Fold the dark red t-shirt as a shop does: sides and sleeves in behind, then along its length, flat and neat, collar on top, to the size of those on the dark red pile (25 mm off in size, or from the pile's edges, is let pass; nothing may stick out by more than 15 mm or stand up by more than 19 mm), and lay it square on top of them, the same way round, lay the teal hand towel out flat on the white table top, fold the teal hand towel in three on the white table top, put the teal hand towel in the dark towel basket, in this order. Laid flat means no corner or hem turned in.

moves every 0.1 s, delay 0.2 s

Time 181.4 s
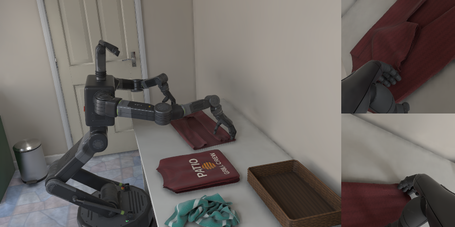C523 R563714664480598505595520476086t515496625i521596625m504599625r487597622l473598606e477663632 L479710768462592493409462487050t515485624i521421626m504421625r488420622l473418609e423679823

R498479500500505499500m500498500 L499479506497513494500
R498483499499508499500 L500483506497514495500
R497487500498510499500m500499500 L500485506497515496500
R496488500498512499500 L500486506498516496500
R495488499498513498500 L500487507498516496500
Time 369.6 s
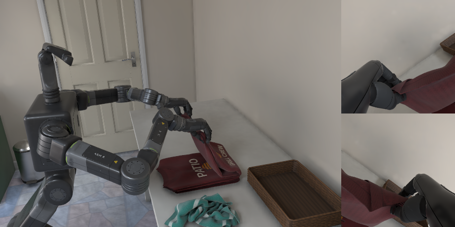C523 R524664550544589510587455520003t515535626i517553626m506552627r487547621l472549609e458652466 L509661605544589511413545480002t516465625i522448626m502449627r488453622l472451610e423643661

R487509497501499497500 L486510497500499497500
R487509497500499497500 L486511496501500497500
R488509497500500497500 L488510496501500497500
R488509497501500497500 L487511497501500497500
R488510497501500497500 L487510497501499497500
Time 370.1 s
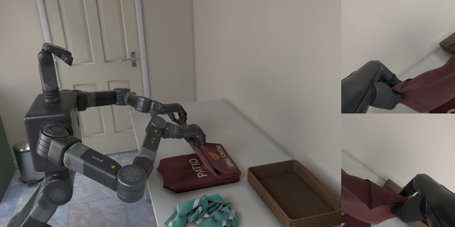C523 R518668549548587512584451521003t515535626i517553626m506552627r487547621l472549609e455654462 L503666603548587512416550480002t516465625i522448626m502449627r488453622l472451610e421646662

R488510497501499496500 L487510497501499497500
R488510497501499496500 L488511497501500496500e496507501
R488510497501500497500 L489512497501500496500e496507501
R488511497501500497500 L488512497500500496500e496508500
R489511497500500496500 L488512497500499497500
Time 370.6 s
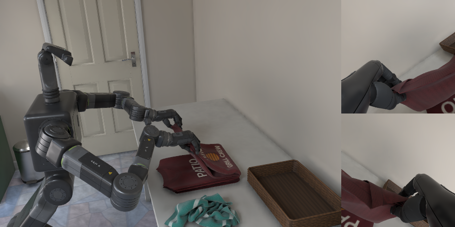C523 R513674547553583514581445520002t515535626i517553626m506552627r487547621l472549609e451659459 L497672602554583514419555480002t516465625i522448626m502449627r488453622l472451610e419651663

R489511497501499496500 L489511498501499497500
R490509498501499497500 L490511497501500497500
R491509498501500497500 L491509497501500497500
R493507498 L493507499
R495505499500500499500 L495505499500500498500
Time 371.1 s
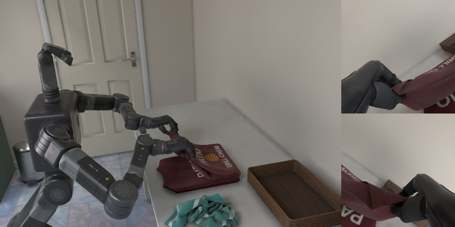C523 R508680546558580515577440520002t515535626i517553626m506552627r487547621l472549609e447664455 L492679600558580515423560480002t516465625i522448626m502449627r488453622l472451610e417656663

L497502500
hold
hold
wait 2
R499498500500500499500 L499499500
L500500500
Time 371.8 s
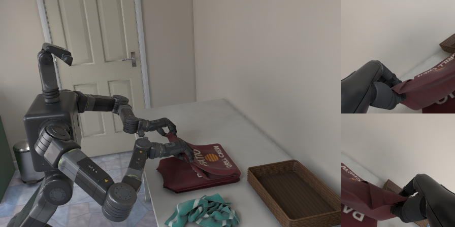C523 R507682545559579515577439520002t515535626i517553626m506552627r487547621l472549609e445666455 L491681600560578516424562480002t516465625i522448626m502449627r488453622l472451610e416658662

hold
hold
hold
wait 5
R497500499 L497500500
R496502499500500499500 L496501499500500499500
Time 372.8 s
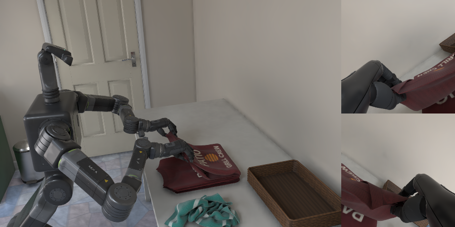C523 R507682545560579515576438520002t515535626i517553626m506552627r487547621l472549609e445666455 L491681600560579516424562480002t516465625i522448626m502449627r488453622l472451610e416658662

R495505499501500498500 L494504499501500498500
R494506498501500498500 L493506498501500498500
R492508498501500498500 L492508498501500497500
R492509498501500497500e494504496 L491508498500500497500
R491510498501500496500 L491509498500500497500
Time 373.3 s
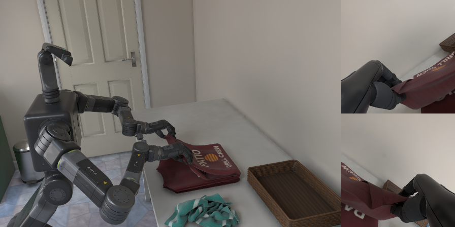C523 R505684545562577516575436519002t515535626i517553626m506552627r487547621l472549609e443668454 L489683599562577516426564481002t516465625i522448626m502449627r488453622l472451610e415660662

R492509498501500496500 L491509498501499496500
R492510498500500497500 L491510498501499496500e499506498
R492510498500500497500 L492510498501500497500
R492510498501500497500 L493510499501500497500
R493510498501500497500 L492510499501500497500
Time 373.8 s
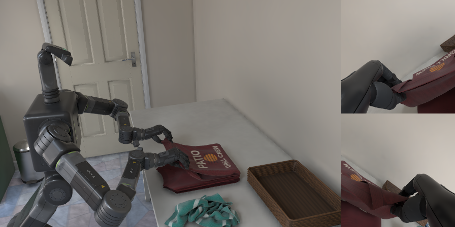C523 R501690543567573517570431518002t515535626i517553626m506552627r487547621l472549609e439672452 L485689598567572518430569482002t516465625i522448626m502449627r488453622l472451610e413664661

R493510498501500497500 L492510499501500497500
R493510498501500496500 L493510498500500497500
R493511498501500496500 L493511498500500496500
R494510499501499496500 L493511498501500496500
R494510499501499497500 L493511498501499496500
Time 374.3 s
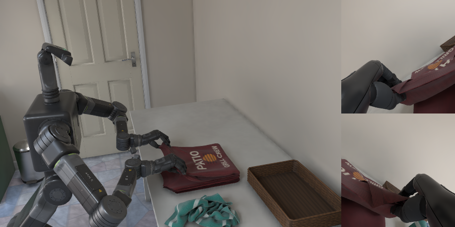C523 R498696542571568519566427517002t515535625i517553626m506552627r487547621l472549609e436675451 L482694597570569519434573482002t516465625i522448626m502449627r488453622l472451610e412668660

R494510498501499497500e495503499 L494511498501499497500
R494511498501500496500e496504499 L494512499501499497500
R494511499501500496500 L494511499501499496500
R495511500500499497500 L494512499501500497500
R496510500500499498500 L495511499501500497500e499504497
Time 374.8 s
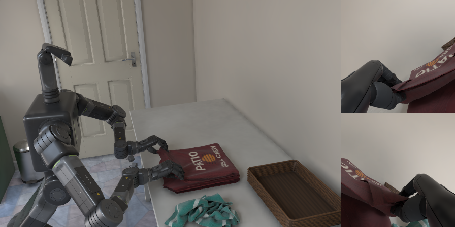C523 R495701542575563521561423516002t515535625i517553626m506552627r487547621l472549609e432678450 L479701597574564521439577483002t516465625i523448626m502448627r488453622l472451610e410673658

R496509499 L497510500
R497508500501500499500 L498509500500500499500
R498506500 L498507500
R499504500500500499500 L498505500
hold
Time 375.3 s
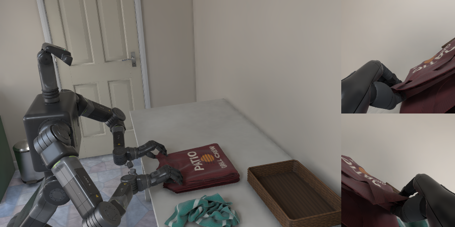C523 R494706542576561522559421516002t515536625i517553626m506552627r487547621l472549609e430680450 L477706596577561522442580484002t516465625i523448626m502448627r488453622l472451610e409676656

hold
hold
hold
hold
R500500500
hold
hold
R500499501
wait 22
R500497500t503533485i503482493m499488494r500501501l500501500 L500498500t503466485i497520491m503510494r500499500l500499500
R500495500t502519492i503492496m498498497r499509501l499506500 L500495500t501480492i498508497m502501497r499492501l499493501
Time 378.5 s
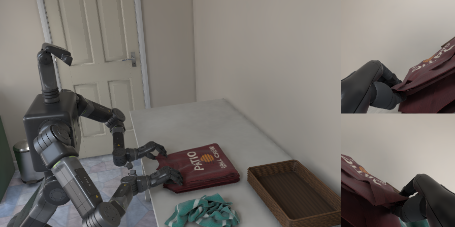C523 R494707542577560522558420516002t515536625i517554626m506552627r487547621l472549609e430681451 L477707596577561522442580484002t516465625i523448626m502448627r488453622l472451610e408677656

R500493500t500499498i504507499m498511498r500516501l498519501 L500493501t500501498i499492499m501488500r499485501l498485501
R500493500t500488499i503514500m499513499r500519501l500517500 L500493501500500499500t500511499i500485500m501485499r500481501l500480500
R500493500t499486500i502514499m500512499r501512500l501515499 L500493500t499513499i500484499m501485499r501488499
R500493500t499487500i502511499m500510499r501508499 L500493500t499512500i500487499r501493499l502493499
Rt500496500i501504499m500505499r500504499l501505500 L500495500t500504500i500496499m500497499r500496499l501497499
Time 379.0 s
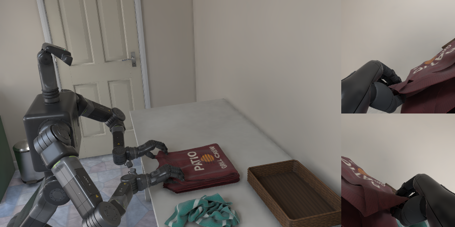C523 R494705542577560522558420516018t516531624i520563626m504563626r487564623l471566610e430680450 L477705596577560522442580484018t516470624i521437626m504436626r487436623l471434610e408676657

hold
R499499500t500502500 Lt500498500m500501500r500498500l500498500
Li500501500
Ri500499500 L499499500
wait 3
R497499500 L498499500
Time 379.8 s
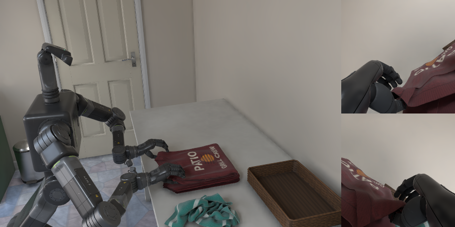C523 R494704541577560522558420516030t515524624i521569625m504570625r487569622l473572610e430680450 L477703596577560522442580484030t515476624i521431625m504430625r488431622l472428609e408676657

R495499500 L495499499
R491499499 L492499498
R489499498 L490499498
R486499497 L488499498e500501499
R485499497 L486499498500500501500
R484498497 L486498497
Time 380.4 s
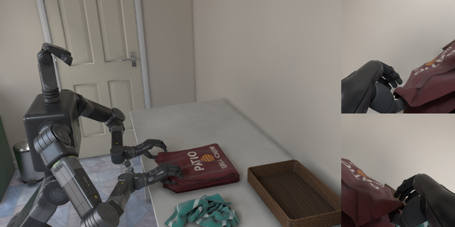C523 R491704541577560522558420516030t515524624i521569625m504570625r487569622l473572610e429680449 L474703595577560522442580484030t515476624i521431625m504430625r488431622l472428609e408677657

R484498497e496499496 L486498497e491508499
R484498497e497499496 L486498497e489510499
R485498497e495500497 L486498497e489510499
R485498498e494501497 L486497497e490509499
R485497497e494501497 L486497498e490509499
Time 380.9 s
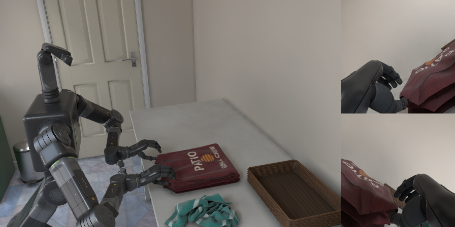C523 R483703539577560522558420516030t515524624i521569625m504570625r487569622l473572610e426680446 L467703594576561522441579484030t515475624i521431625m504430625r488431622l472428609e405679657

R485497497e494500496 L486497498e490508499
R485497497e494500497 L487497498e489508498
R486497498 L488497497e489508498
R488497498 L489497498e490508498
R492497499 L492497499e491507499
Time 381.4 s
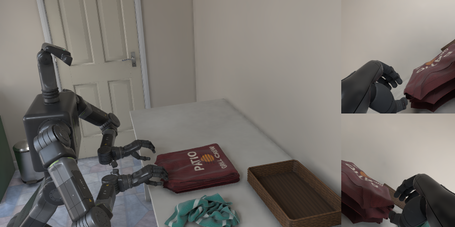C523 R474702537577560522558420516030t515524624i521569625m504570625r487569622l473572610e422680444 L459701592576561522442579484030t515475624i521431625m504430625r488431622l472428609e398685656

R494498499 L495498499e492506499
Le495503499
R499500500
L500500501
hold
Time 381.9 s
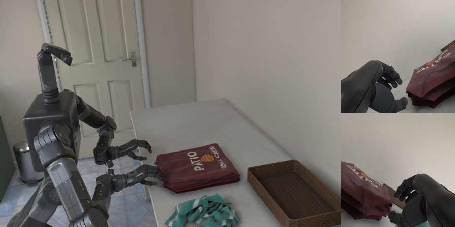C523 R470701536577560522558420516030t515524624i521569625m504570625r487569622l473572610e421680443 L456700591576561522442579484030t515475624i521431625m504430625r488431622l472428609e395687655

hold
hold
L501500500
hold
L501500500
L501500501
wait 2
Lt504498501i500496501m500499500
Lt528485498i501476500m500487503r499494501l500499500
Lt547466485i504449490m499459502r499480503l497492499
